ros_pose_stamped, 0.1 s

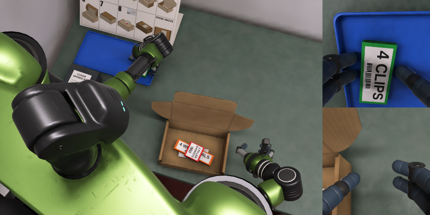R 442 -242 1002, 56 26 -79, 41 -91 -1, 40, tips 0 -29 145, 12 28 147, -12 28 147. L 527 290 873, 0 0 -100, -19 98 0, 48, tips 0 33 145, 12 -32 147, -12 -32 146. Base. Camera 6 -159 2218, 29 20 -94, 57 -82 0
right_pose: {position: {x: 0.4421, y: -0.2416, z: 1.0025}, orientation: {x: -0.925, y: -0.196, z: -0.318, w: 0.071}}
right_gripper: {position: 0.0396}
right_thumb: {thumb_x: 0.0000, thumb_y: -0.0288, thumb_z: 0.1454}
right_index: {index_x: 0.0115, index_y: 0.0278, index_z: 0.1466}
right_middle: {middle_x: -0.0115, middle_y: 0.0280, middle_z: 0.1468}
left_pose: {position: {x: 0.5271, y: 0.2902, z: 0.8730}, orientation: {x: 0.097, y: -0.995, z: 0.000, w: 0.002}}
left_gripper: {position: 0.0479}
left_thumb: {thumb_x: 0.0000, thumb_y: 0.0326, thumb_z: 0.1450}
left_index: {index_x: 0.0115, index_y: -0.0325, index_z: 0.1465}
left_middle: {middle_x: -0.0115, middle_y: -0.0322, middle_z: 0.1462}
base: {forward: 0.0000, left: 0.0000, turn_left: 0.000}

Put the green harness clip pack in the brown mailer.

right_pose: {position: {x: 0.4418, y: -0.2417, z: 1.0025}, orientation: {x: -0.925, y: -0.196, z: -0.318, w: 0.071}}
right_gripper: {position: 0.0394}
right_thumb: {thumb_x: 0.0000, thumb_y: -0.0289, thumb_z: 0.1454}
right_index: {index_x: 0.0115, index_y: 0.0280, index_z: 0.1466}
right_middle: {middle_x: -0.0115, middle_y: 0.0281, middle_z: 0.1467}
left_pose: {position: {x: 0.5267, y: 0.2903, z: 0.8693}, orientation: {x: 0.097, y: -0.995, z: 0.000, w: 0.001}}
left_gripper: {position: 0.0329}
left_thumb: {thumb_x: 0.0000, thumb_y: 0.0226, thumb_z: 0.1430}
left_index: {index_x: 0.0115, index_y: -0.0235, index_z: 0.1445}
left_middle: {middle_x: -0.0115, middle_y: -0.0233, middle_z: 0.1452}
base: {forward: 0.0001, left: 0.0000, turn_left: 0.000}
